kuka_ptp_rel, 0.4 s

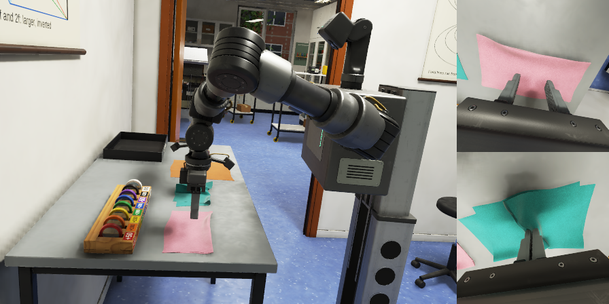R joints 108 8 -123 103 -57 12 -1, 498 -93 25, 0 0 -100, 5 -100 0, 2. L joints 115 23 -126 116 -58 11 2, 476 193 61, 0 0 -100, -7 100 0, 48. Torso joints 688. Base. Camera 406 1113 464, -1 -97 -25, -100 -1 9

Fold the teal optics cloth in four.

R: PTP_REL {A1 -0.53, A2 -0.12, A3 -0.17, A4 -0.20, A5 0.14, A6 -0.45, A7 -0.07}
R: GRIP(2.2)
L: PTP_REL {A1 -0.01, A2 0.03, A3 -0.02, A4 -0.02, A5 0.01, A6 0.00, A7 -0.05}
